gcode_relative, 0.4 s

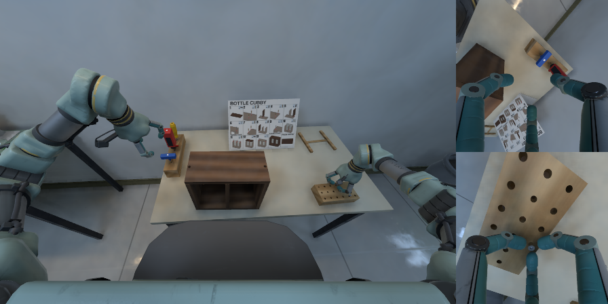R 478 -538 49, 0 1 -100, 100 10 0, 20, tips 0 -18 132, 15 9 133, -15 9 132. L 483 277 344, 32 1 -95, 28 96 10, 64, tips 0 40 146, 34 -20 146, -35 -20 147. Base. Head 0 49. Camera 104 -1 729, 66 0 -75, 0 -100 0

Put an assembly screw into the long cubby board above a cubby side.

T1 G91 G1 X-0.3 Y0.3 Z0.3 A0.0 B0.0 C0.0 S15.2
T1 M100 (thumb) 0.0 4.1 0.0
T1 M100 (index) -3.9 -1.9 0.1
T1 M100 (middle) 2.9 -1.7 0.2
